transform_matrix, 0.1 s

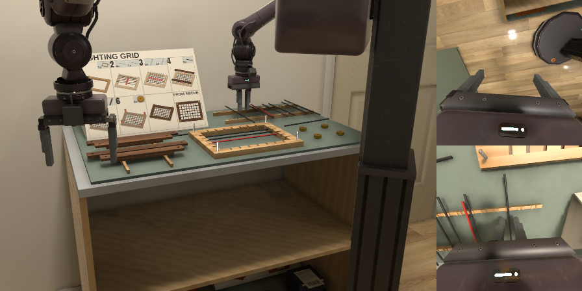R 398 -554 61, 0 0 -100, 73 68 0, 19. L 450 328 162, 0 0 -100, -88 -47 0, 110. Base. Camera -87 990 463, 34 -88 -32, -94 -35 0
right matrix: -0.680 0.734 -0.002 0.398 0.734 0.680 0.005 -0.554 0.005 0.002 -1.000 0.061; gripper: 0.019
left matrix: 0.466 -0.885 -0.002 0.450 -0.885 -0.466 0.001 0.328 -0.002 0.002 -1.000 0.162; gripper: 0.110
base: 0.000 0.000 0.000

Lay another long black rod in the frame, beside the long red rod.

right matrix: -0.679 0.734 0.005 0.398 0.734 0.679 -0.003 -0.554 -0.006 0.002 -1.000 0.041
left matrix: 0.466 -0.885 -0.002 0.450 -0.885 -0.466 0.001 0.328 -0.001 0.002 -1.000 0.162
